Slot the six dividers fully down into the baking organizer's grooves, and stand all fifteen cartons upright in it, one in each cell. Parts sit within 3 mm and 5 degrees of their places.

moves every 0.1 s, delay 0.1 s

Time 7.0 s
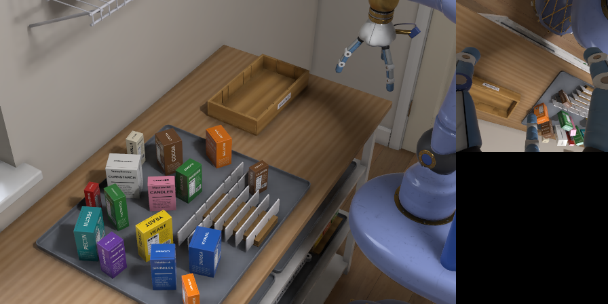C540 R597747614501600500444501417142t500418647i571541647m429541647e635674542

hold
R500497500
R500490500e500491500
R500482500e500482500
R500479500e500478500
R500481500e500479500
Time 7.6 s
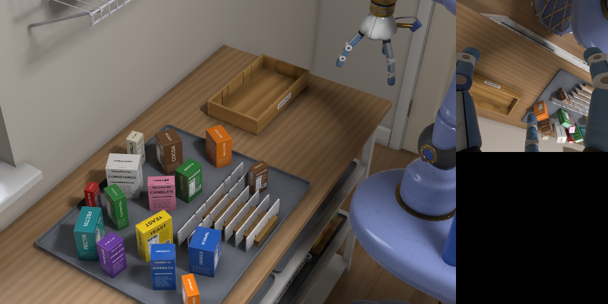C540 R597741614501600500444501417142t500418647i571541647m429541647e635670542

R500486500e500483500
hold
R500498500
R500499500
hold
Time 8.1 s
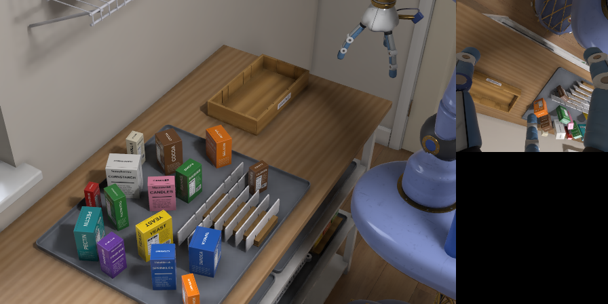C540 R597737614501600500443501417142t500418647i571541647m429541647e635663542

hold
B501500500
B506498501
B516495504
B525493506
B533491507
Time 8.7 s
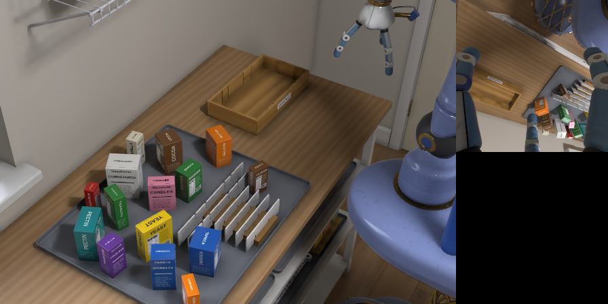C540 R594737617501600500444501417142t500418647i571541647m429541647e633663545

B538489508
B540488509
B538489508
B534490507
B527492506
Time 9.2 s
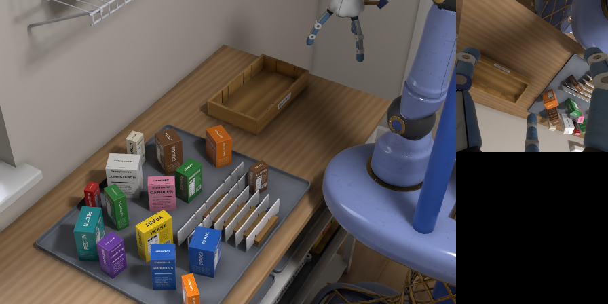C540 R578737632501600500447501415142t500418647i571541647m429541647e620663560

B518495504
B508498502
hold
hold
hold
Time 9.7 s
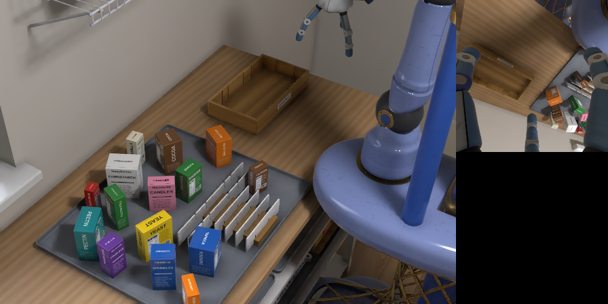C540 R573737637501600500448501415142t500418647i571541647m429541647e614663567

hold
hold
R492504494500501500500t500503500i498499500m502499500
R483509488500503500500t500508500i493496500m507496500
R477513483500504500500t500512500i490494500m510494500
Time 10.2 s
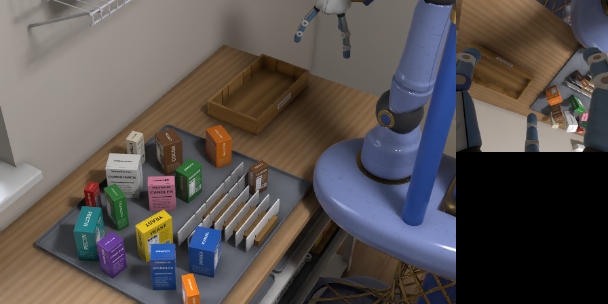C540 R570738635501600500446501416142t500420647i569540647m431540647e614663567

R475514480500504500500t500510500i491495500m509495500
R474515479500504500500t500508500i491495500m509495500
R474515480500504500500t500506500i491495500m509495500
R475515480500505500500t500505500i491495500m509495500
R475515479500505501500t500506500i491495500m509495500
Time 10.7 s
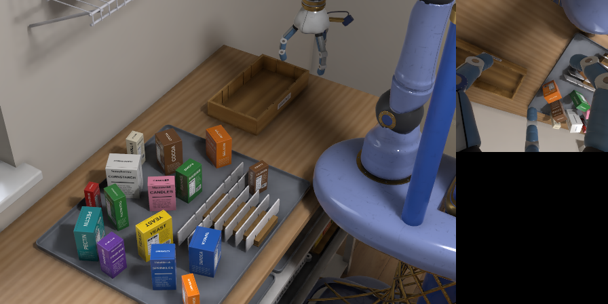C540 R556746624502600501440502420110t500435647i554531647m446531647e612663567

R475515479499504501500t500507500i491495500m509495500
R476514479499504500500t500508500i491494500m509494500
R476514479500504500500t500508500i490494500m510494500
R476515478500504501500t500508500i490494500m510494500
R477515478500504501500t500508500i490494500m510494500
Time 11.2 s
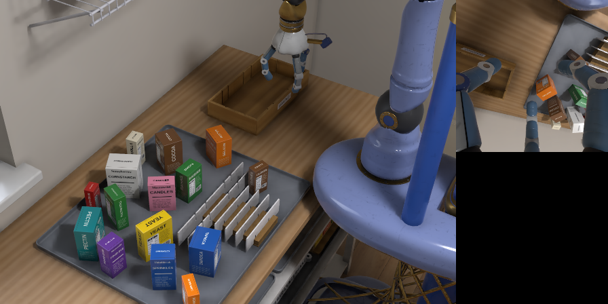C540 R543754612502600501433502426081t500447647i540523647m460523647e607663570

R477515479500505501500t500508500i489494500m511494500
R477515478500505501500t500511500i489494500m511494500
R478515477499504500500t500512499i489494499m511494499
R478514478499504500500t500513499i488493499m512493499
R478514478500504501500t500513500i490494500m510494500
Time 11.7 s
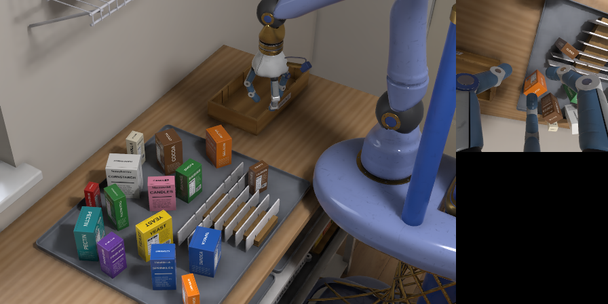C540 R530763600502600500427502432046t500463647i524514647m476514647e599663574

R479515477500504501500t500512500i496497500m504498500
R479515477500505501500t500512500i497498500m503498500
R479515477500505501500t500503499i494497498m506496498
R479514477500504500500t500511494i481490490m519489490
R479514476500504500500t500503500i500501500m500500501
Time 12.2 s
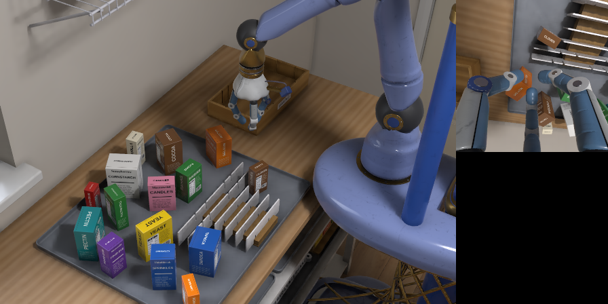C540 R518771587502600501421502438020t500478646i514508646m486508646e588666578

R480515476500504501500t500508498i493496496m507496496
R481515476500504501500t500495503i509505504m491505504
R481515476500504501500t500498501i503501502m497502501
R481515476499505501500t500497502i507504503m493505503
R481515476500505501500i504502502
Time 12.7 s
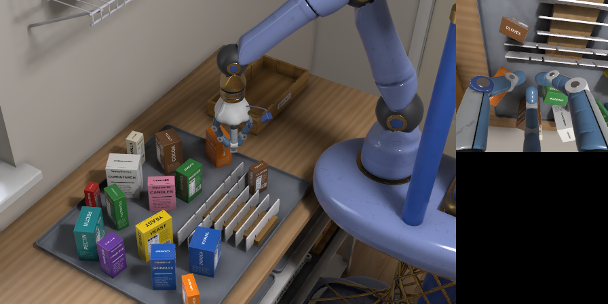C540 R508779575502600501417502444015t500481646i512507645m488507645e575670578

R481515475500504500500
R482515475500504500500
R484517478500504501500
R487520481500503501500
R492525488
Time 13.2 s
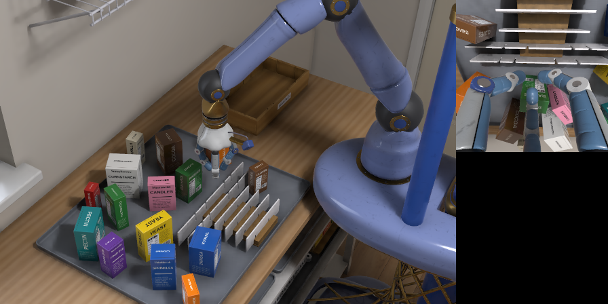C540 R498789560502600501412502452021t500481646i516509647m485509646e562677575

R497529496
R500527500499500501500
R501521501
R501512501
hold
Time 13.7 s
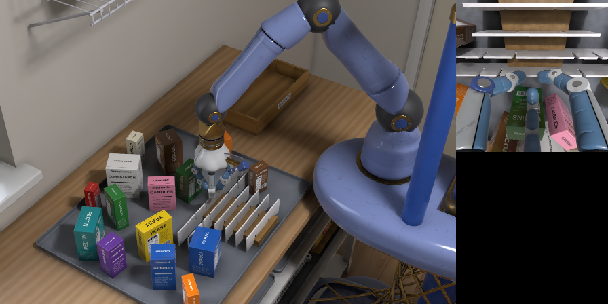C540 R496802558501600500412501453021t500481646i516509647m485509646e553683574

hold
hold
hold
R500505497
R500510494499500501500t500502500i497499500m501499500
R500512496t500504500i495498500m503498500
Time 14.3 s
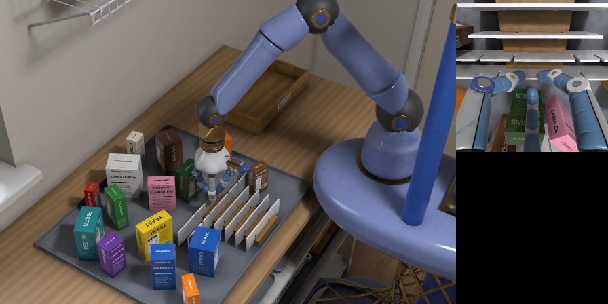C540 R496804558501600500412501453021t500481646i516509647m485509646e552684574

R501511499500500500500t500504500i495497500
R500507500t500504500i495497499m503498500
Rt500504500i495497499m503498500
Rt500504500i496497500m503498500
Rt500504500i496498500m504498500
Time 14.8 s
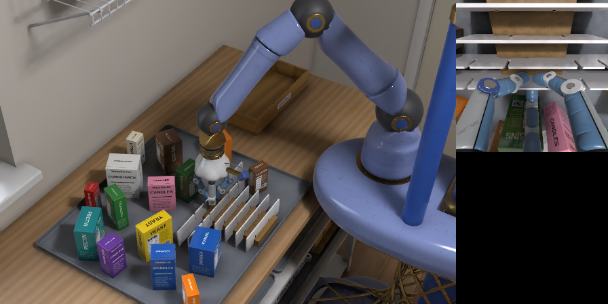C540 R496808557501600500412500453008t500488646i509505646m489507646e550686573

Rt500504500i496498500m504498500
Rt500505500i500501500m499500500
Rt500505500
Rt500502499i496498498m504497498
Rt500505496i490494494m511494495
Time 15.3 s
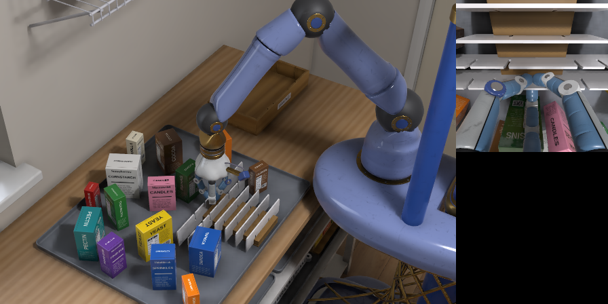C540 R496808557501600500412500453004t500492647i508505647m489507647e550686573

R500499500t500508495i486492492m514492493
R500493500t500508495
R500486500m513493493
R501482500t500508495i488493492m513493492
R500481500t500509495i487493492
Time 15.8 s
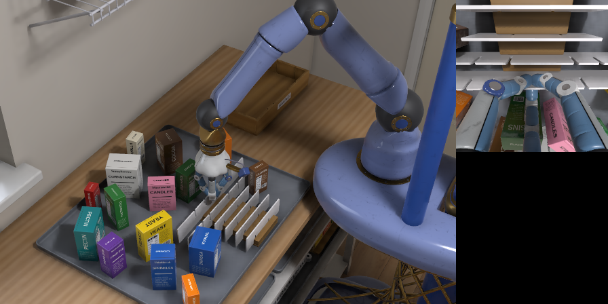C540 R496804557501600500412500453000t500493646i506503646m491505647e552684574

R500488500
Rm514492492
hold
Rt500510495i486493491
R500498500m515492491
R500489500i485492491
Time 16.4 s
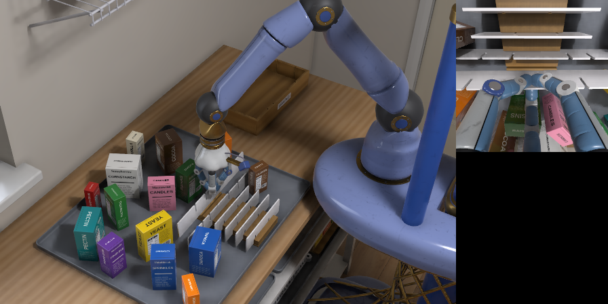C540 R496800557501600500412500453000t500492646i506503646m491505647e554682574

R500477500t500511494i485492490
R501463500m516491490
R501454501500501500500t500512493i484492489m517491489
R503458510500508500500
R505467522500516499500
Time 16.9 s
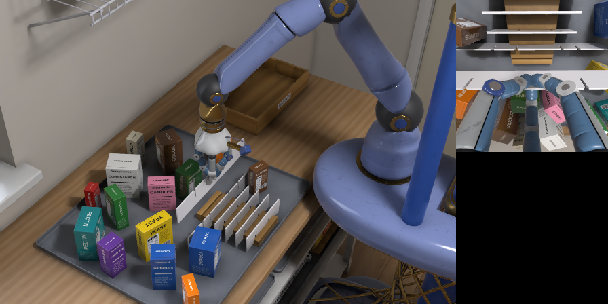C540 R496785557500600500412500453000t500493646i506502646m491505646e562676574

R507480534499524499500
R509491542500530499500
R510499546500532498500
R510502546500533498500
R510504546501533499500
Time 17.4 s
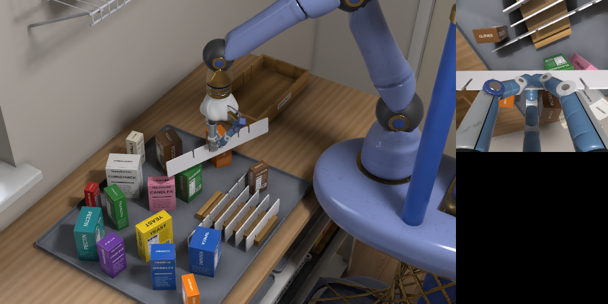C540 R501776576501600499400501498000t500493646i506503646m491505646e571672577

R510504545501533499500
R510504545501532499500
R510505546501532499500
R510505546501532499500
R510505545501533499500
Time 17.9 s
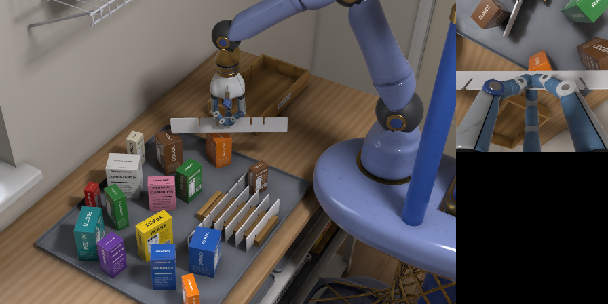C540 R506778601503600498418503557000t500493646i506503646m491505646e572672583

R510505545502533499500
R510505545502532498500
R510504545502532499500
R510505545502532499500
R510505546502532499500
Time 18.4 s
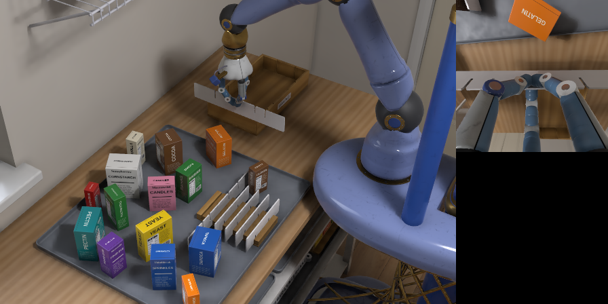C540 R512781626504600498467503594000t500493646i506503646m491505646e568675590

R510505546502532499500
R510505545502533499500
R510504545502533499500
R511505546502532499500
R510506546503532499500
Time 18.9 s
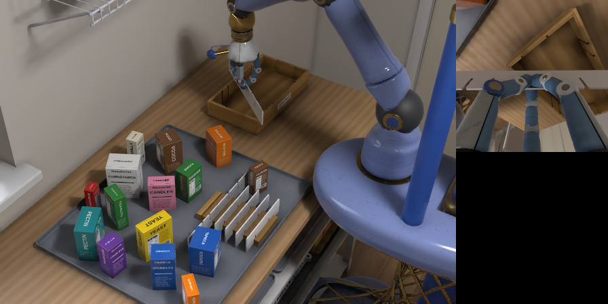C540 R517784649506600497523501597000t500493646i506503646m491505646e562682599

R510506545503532498500
R510507545502532498500
R509511544503530499500
R508513539503527499500
R506514528502520500500
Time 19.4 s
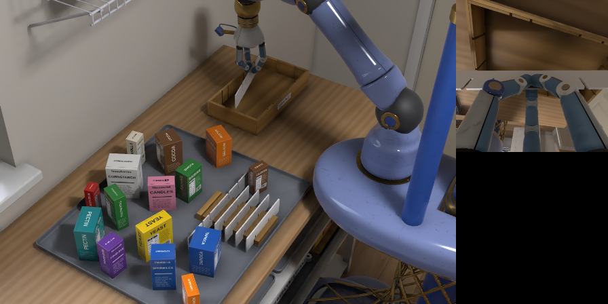C540 R522788674508600497575497566000t500493646i506503646m491505646e556695612

R504515517502512500500
R502509507501505500500
hold
hold
hold
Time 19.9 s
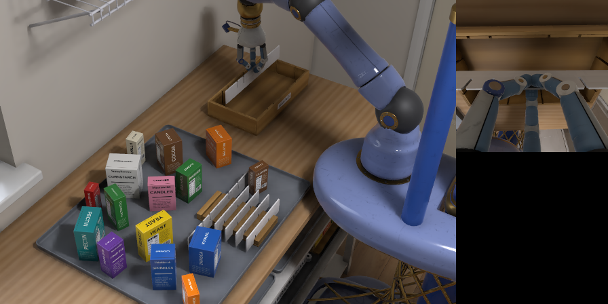C540 R525794685508600497590494544000t500493646i506503646m491505646e555702618

R500500500501500500500
R499501500501500501500
R499504499501499502500
R499505499501499502500
R499503499
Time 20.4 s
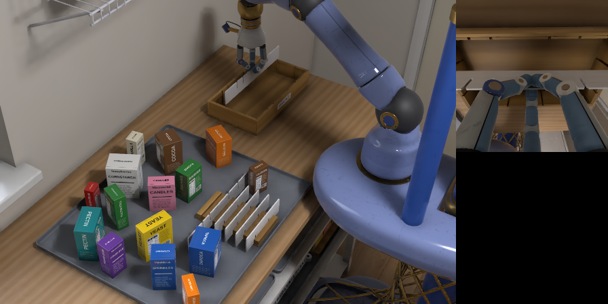C540 R525795685506600498589495545000t500493646i506503646m491505646e555702618

R500504499
R500507500
R500507500
hold
hold
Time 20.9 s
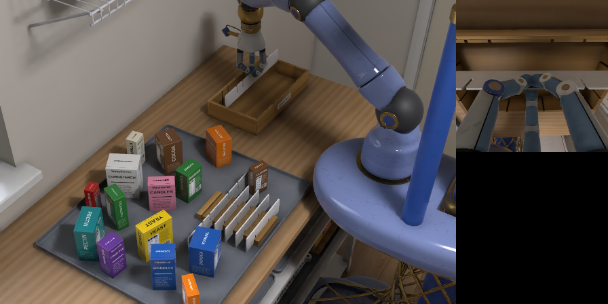C540 R524798684505600499589496545000t500493646i506503646m491505646e554702618

hold
R501500500
hold
hold
hold
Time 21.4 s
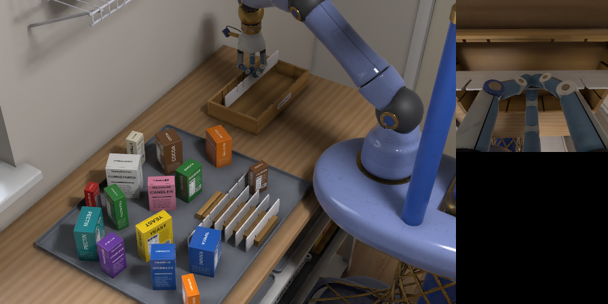C540 R525799684505600499589496545000t500493646i506503646m491505646e555702618

R500506500
R500513500
R500517500
R501518500t500511494
R500516500t500506496i490495493m511494493
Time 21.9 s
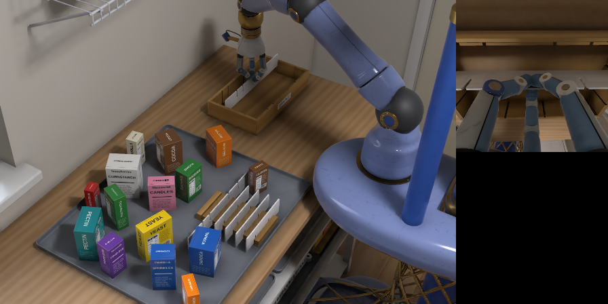C540 R525803684506600498589496545000t500493646i506503646m491505646e554704619

R500513500t500496499i502502498m501500498
R500507500t500490500i509506500m494504500
Rt500490501i510507501m493505500
R499500500t500492502i510507502m493504501
Rt500497501i505503501m497502501
